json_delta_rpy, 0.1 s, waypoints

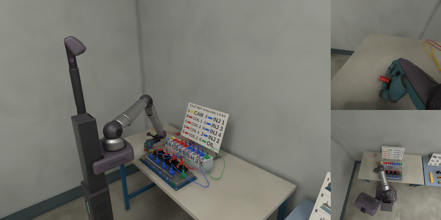R 435 280 3, -49 11 -87, 23 97 0, 13, tips 17 27 106, 18 67 108, 6 43 74, -10 40 66, -21 39 60. Base. Camera -355 -1091 903, 57 76 -32, 79 -61 -4

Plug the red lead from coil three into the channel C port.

{"arm": {"position": {"x": -2.0, "y": 0.3, "z": -7.7}, "thumb": {"thumb_x": 0.0, "thumb_y": -0.2, "thumb_z": -0.5}, "index": {"index_x": -0.2, "index_y": -0.6, "index_z": -0.6}, "middle": {"middle_x": 0.4, "middle_y": 0.0, "middle_z": 0.2}, "ring": {"ring_x": -0.1, "ring_y": -0.3, "ring_z": -1.5}, "little": {"little_x": 0.4, "little_y": 0.4, "little_z": -1.5}}, "base": {"forward": 0.2, "left": -0.3, "turn_left": 0.0}}
